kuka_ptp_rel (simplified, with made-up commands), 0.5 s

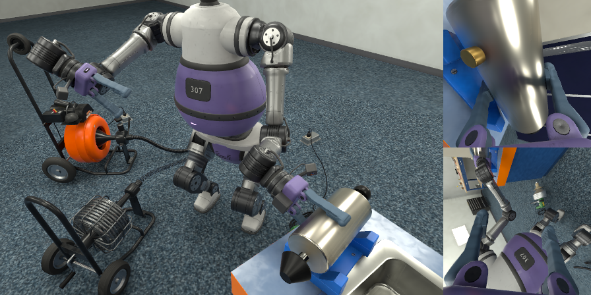R joints 67 11 -36 76 -83 99 59, 518 0 243, -28 74 -61, -12 -66 -74, 100. L joints 24 11 11 91 -54 -74 -35, 547 582 89, 28 91 -30, 8 29 95, 91. Torso joints 144. Camera 955 587 575, -68 -43 -59, -50 87 -5

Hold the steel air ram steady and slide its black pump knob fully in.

R: PTP_REL {A1 0.07, A2 -0.11, A3 -0.07, A4 -0.28, A5 -0.05, A6 0.00, A7 -0.11}
L: PTP_REL {A1 0.29, A2 0.34, A3 1.10, A4 -3.34, A5 1.58, A6 1.30, A7 1.01}
L: GRIP(81.5)
